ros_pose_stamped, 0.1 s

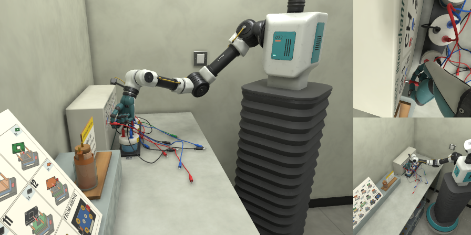R 606 -443 153, 90 30 -32, -27 -18 -94, 0, tips 16 40 109, 19 59 111, 6 46 61, -10 44 55, -22 43 50. Base. Camera 1129 409 512, -69 -65 -33, -68 73 0
pose: {position: {x: 0.6058, y: -0.4426, z: 0.1529}, orientation: {x: -0.680, y: 0.444, z: -0.361, w: 0.458}}
gripper: {position: 0.0000}
thumb: {thumb_x: 0.0156, thumb_y: 0.0401, thumb_z: 0.1090}
index: {index_x: 0.0188, index_y: 0.0592, index_z: 0.1107}
middle: {middle_x: 0.0063, middle_y: 0.0456, middle_z: 0.0613}
ring: {ring_x: -0.0101, ring_y: 0.0437, ring_z: 0.0549}
little: {little_x: -0.0225, little_y: 0.0426, little_z: 0.0496}
base: {forward: 0.0000, left: 0.0000, turn_left: 0.000}

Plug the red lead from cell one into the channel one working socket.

pose: {position: {x: 0.6065, y: -0.4437, z: 0.1531}, orientation: {x: -0.679, y: 0.444, z: -0.362, w: 0.458}}
gripper: {position: 0.0003}
thumb: {thumb_x: 0.0196, thumb_y: 0.0591, thumb_z: 0.0960}
index: {index_x: 0.0218, index_y: 0.0392, index_z: 0.0987}
middle: {middle_x: 0.0063, middle_y: 0.0457, middle_z: 0.0624}
ring: {ring_x: -0.0103, ring_y: 0.0438, ring_z: 0.0555}
little: {little_x: -0.0215, little_y: 0.0426, little_z: 0.0507}
base: {forward: -0.0001, left: 0.0000, turn_left: 0.000}
